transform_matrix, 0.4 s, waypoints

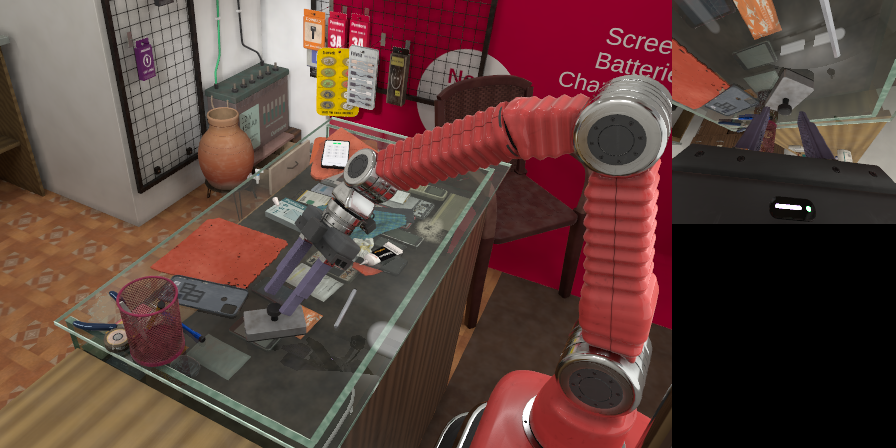R 555 127 67, 34 57 -75, -86 51 0, 52. Camera 124 761 772, 37 -73 -58, -88 -48 4
matrix: -0.376 -0.863 0.338 0.555 -0.647 0.506 0.570 0.127 -0.663 -0.005 -0.749 0.067; gripper: 0.052

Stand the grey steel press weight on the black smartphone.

matrix: -0.376 -0.862 0.339 0.562 -0.648 0.506 0.569 0.140 -0.662 -0.005 -0.749 0.042; gripper: 0.042
